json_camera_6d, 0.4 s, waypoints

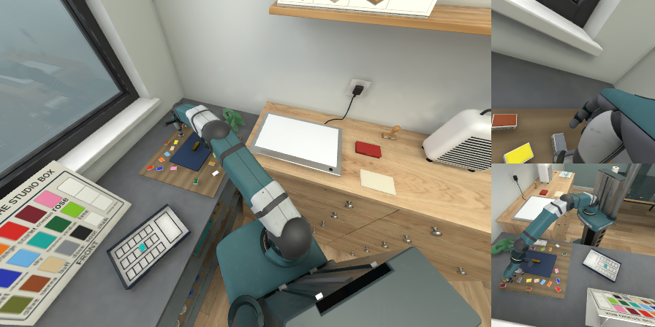R -384 -187 954, -11 63 77, -47 -72 52, 25, tips 15 19 124, 15 75 125, 6 43 74. Base. Camera 710, 0 -59 -81
{"arm": {"position": [-0.384, -0.187, 0.954], "rotation": [-0.874, 0.303, -0.379, -0.471, -0.716, 0.515], "gripper": 0.025, "thumb": [0.015, 0.019, 0.124], "index": [0.015, 0.075, 0.125], "middle": [0.006, 0.043, 0.074]}, "base": [0.000, 0.000, 0.000]}

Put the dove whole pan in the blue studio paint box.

{"arm": {"position": [-0.386, -0.187, 0.950], "rotation": [-0.609, 0.725, -0.321, -0.787, -0.502, 0.359], "gripper": 0.025, "thumb": [0.015, 0.019, 0.124], "index": [0.015, 0.075, 0.125], "middle": [0.006, 0.043, 0.074]}, "base": [0.000, 0.000, 0.000]}
